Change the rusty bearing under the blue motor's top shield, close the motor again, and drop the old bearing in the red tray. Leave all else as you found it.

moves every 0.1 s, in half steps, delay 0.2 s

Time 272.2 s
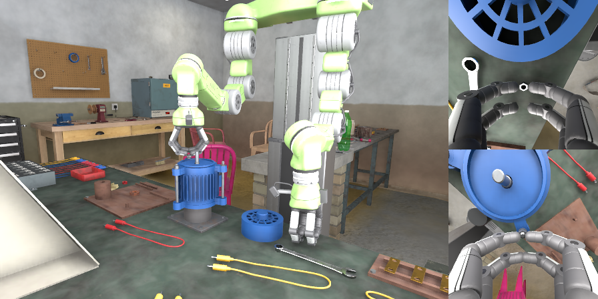C511 R473544469499600508401500489007t518489631i518511630m482505630r482494631e502504531 L552587415507600496547500588014t519515630i518485630m482485631r482515630e584523486

R499502504500502500500i501487493
Ri501487493
Ri501487492
Rt500507496i501490495m500491494r500510494 Lt500496500i500503500m500503500r500498500
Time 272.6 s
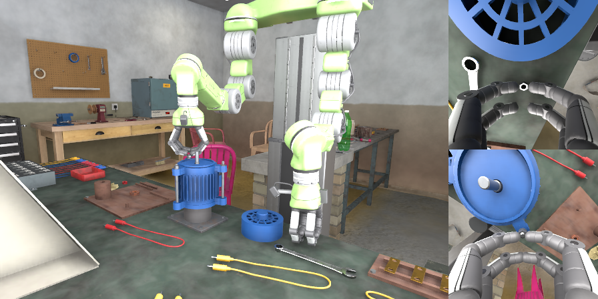C511 R473544469500600508400500502007t518488631i518511630m482505630r482494631e502504531 L552587415507600496547500588014t519515630i518485630m482485631r482515630e584523486

Rt500502498i500496498m500497498r500504498 Lt500494500i500505500m500505500r500496500
R499502504500498500500t500499500i500501500m500501500r500499500 Lr500495500
R497502503500492500500t500498500m500501500 Lt500496500i500505500m500505500r500495500
R496502505500482500500t500498500i500503500m500501499r500498499 Lt500502500i500500499m500505500r500495500
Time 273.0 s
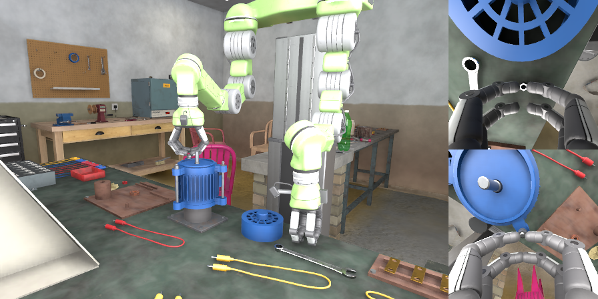C511 R473544469500600508400500502007t518488631i518511630m482505630r482494631e502504531 L552587415507600496547500588007t519511630i518488631m482488631r482513630e584523486

R492500501500444500500t500497500i500504500m500502499r500498499 Li500500499m500505500r500495500
R487500499500406500500t500495500i500505500m500506500r500494500 L500500503m500505500r500495500
R485498495500388500500i500503500m500508500r500493500 Lt500499499i500502499m500501499r500499499
R488498492500386500500t500499500i500501500 Lt500496498i500505498m500504497r500497497
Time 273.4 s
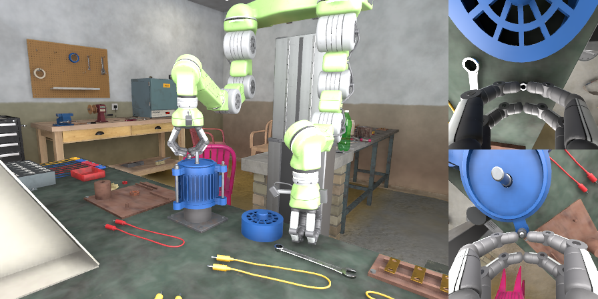C511 R471544469498600508404500472012t518485631i518514630m482507630r482491630e502504532 L552587415507600496547500588008t519512631i518488630m482493631r482507630e584523486

R491498489499386502500t500502500m500504500 Lt500495500i500505500m500502499r500497500
R495498488499384502500 Lt500499500i500501500r500498500
R496498486500384500500 Lt500497498i500504498m500505498r500496498
R499500486500386500500 Lt500496497i500507495m500507496r500494496
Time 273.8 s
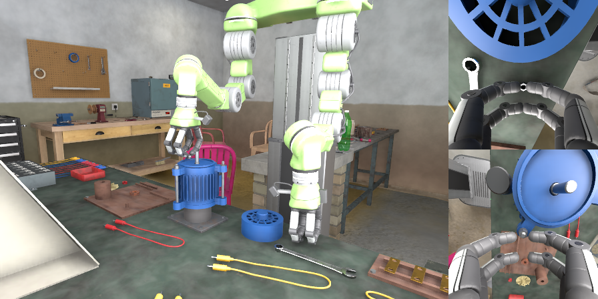C511 R469544466492600503459500409016t518484631i518516630m482515630r482485630e503502532 L551587415507600496547500588006t519511631i518488631m482494631r482507631e584523486

R503498484500386500500 Lt500496497
R507498485500386500500 Lt500495497m500507496r500493497
R512500489500384500500
R514500493500384500500
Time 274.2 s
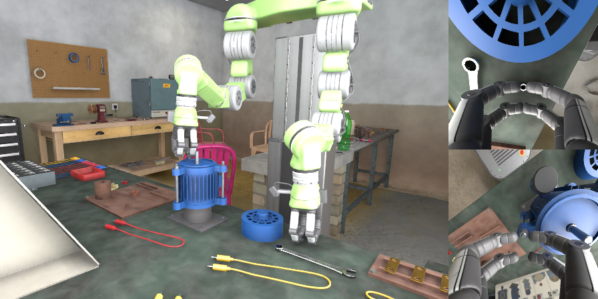C511 R469544462492600497543500410015t518485631i518516630m482515630r482485630e503501533 L551587415507600496547500588006t519511631i518489631m482494630r482506630e584523486

R515498495498386499500
R515498498498386499500
R516498500500384500500
R516498503500384500500
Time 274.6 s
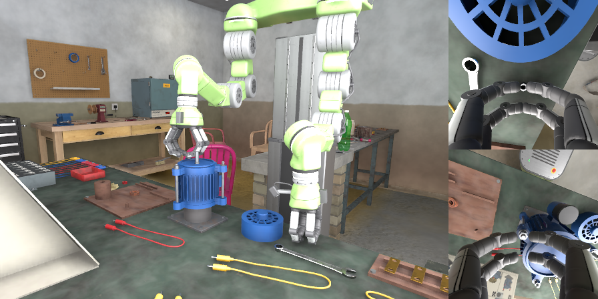C511 R472544460498600492597500475015t518485631i518516630m482515630r482485630e504498534 L552587415507600496547500588006t519511631i518488631m482494631r482506630e584523486

R518498507500386500500e498496499
R515498510499386502500e498502499
R512498513498384499500e497498497
R510498516500384500500e498490496 Le498500499
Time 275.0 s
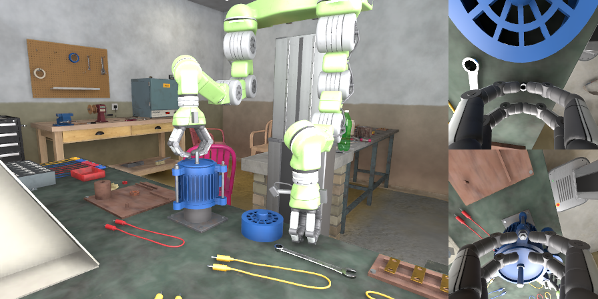C511 R476544461505600493582500557015t518485631i518516630m482515630r482485630e503496534 L552587415507600496547500588006t519511631i518488631m482494631r482506630e584524486

R507500517500384500500e498492496
R503500518500384500500e497496495
R500498518500386500500e497498495
R497498519500384500500
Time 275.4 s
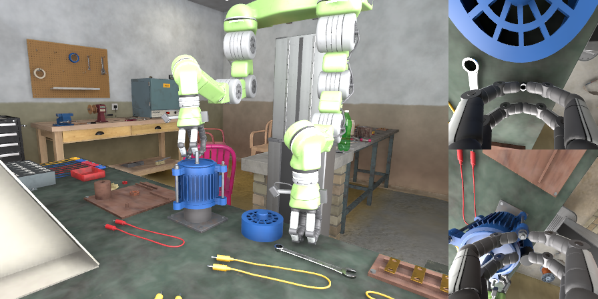C511 R477544464509600499509500600015t518485631i518516630m482515630r482485630e503495534 L552587415507600496547500588006t519511631i518488631m482494631r482506630e584524486

R494498516500384500500e498490496
R490500515500384500500e498498496
R488498511500384500500e498500496
R486498509500388500500
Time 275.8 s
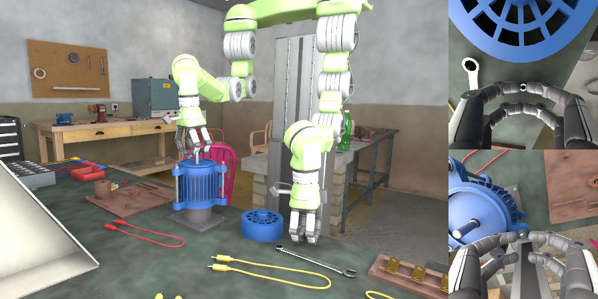C511 R476544467506600506430500571015t518485631i518516630m482515630r482485630e503493534 L552587415507600496547500588006t519511631i518488631m482494631r482506630e584524486

R489500506500412500500
R493500505500440500500
R496498502500468500500
R499498502
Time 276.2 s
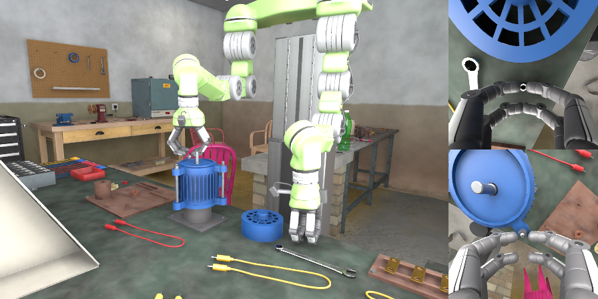C511 R473544469500600509400500506015t518485631i518516630m482515630r482485630e503492534 L552587415507600496547500588006t519511631i518488631m482494631r482506630e584524486

hold
R502500501500500500500
Rt500503500i500498500m500498500r500503500
Rt500506500i500495500m500495500r500505500
hold
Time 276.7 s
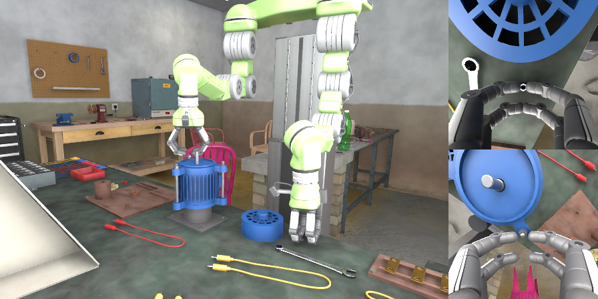C511 R473544469500600509400500497015t518485631i518516630m482515630r482485630e504491534 L552587415507600496547500588006t519511631i518488631m482494631r482506630e584524486

R500498503500502500500t500504500i500495500m500495500r500505500
Rt501498500i500500501m500495500r500505500
R500500503500504500500m500495500r500505500
R500500503500508500500m500495500r500505500
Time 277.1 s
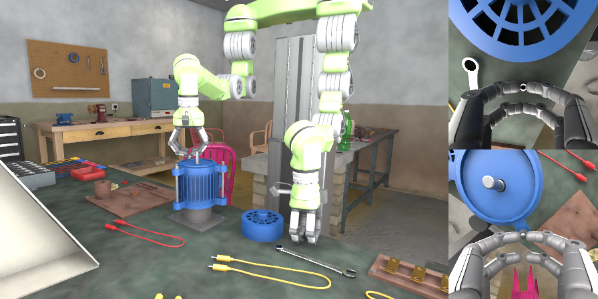C511 R473544469500600509400500497007t518489631i518512631m482510630r482490631e504491534 L552587415507600496547500588006t519511631i518488631m482494631r482506630e584524486

R503500503500522500500t500503498i500495498m500497498r500503498
R507498501500542500500t500506498i500493497m500496497r500504497
R511498499500572500500
R515500498500598500500r500504497
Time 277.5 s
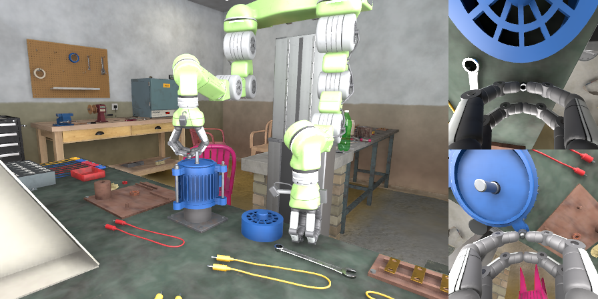C511 R473544469501600509400500510008t519488630i518511631m482506630r482493631e503491533 L551587415507600496547500588006t519511631i518488631m482494631r482506630e584524486

R514500493500610500500t500505497i500492496m500495497r500505497
R512500492500614500500i500491495r500506497
R509500489500614500500t500506496i500490494m500494496r500506496
R506500487500614500500
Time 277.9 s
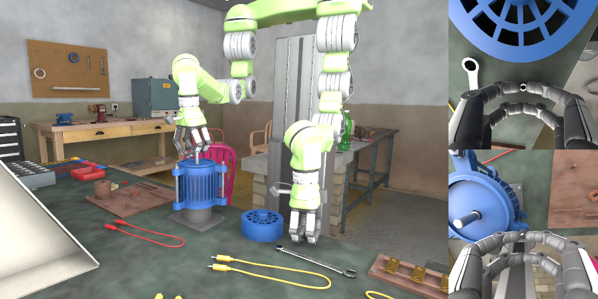C511 R476544467507600506433500574007t519489631i518511631m482506630r482494630e503495533 L552587415507600496547500588006t519511631i518488631m482494631r482506630e584524486

R503500487500614500500t499507496i500489493m500492495r500508495e497526497
R499500486500614500500 Le498488499
R496500486500612500500t500508495i500487492m500491494r500509494
R495500488500614500500e500524497
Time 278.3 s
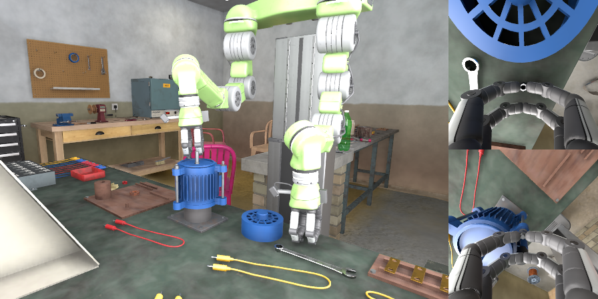C511 R478544464509600499512500599007t518489631i518511631m482506629r482494629e502502532 L551587415507600496547500588006t519511631i518488631m482494631r482506630e584524486

R491500489500614500500t500509494i500485491m500489493r500511493
R488500492500612500500
R485500495500612500500t500510494i500484490m500488492r500512492
R486500498500614500500
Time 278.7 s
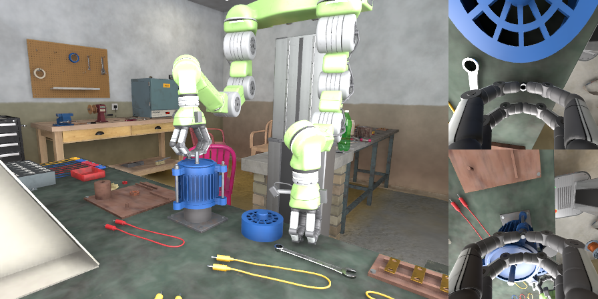C511 R476544460505600493582500557007t518489631i518511631m482506629r482494629e502507531 L552587415507600496547500588006t519511631i518488631m482494631r482506630e584523486

R485500502500614500500t500511493i500482489m500486491r500514491e498512496
R485500505500614500500e501504498
R485500508500614500500t500512492i500481487m500485490r500515490e500500497
R487500512500612500500e500498497
